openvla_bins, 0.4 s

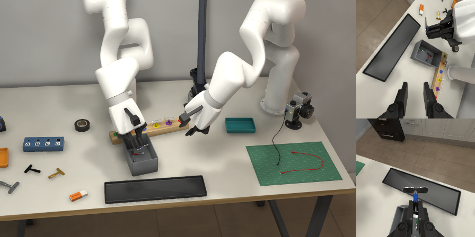R -141 81 1720, 39 91 15, -85 42 -33, 9. L 36 27 1709, -52 59 62, -56 -78 27, 30. Camera 1309, 4 -78 -62

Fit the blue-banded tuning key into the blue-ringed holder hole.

129 130 115 101 86 100 0 73 146 86 157 93 127 86
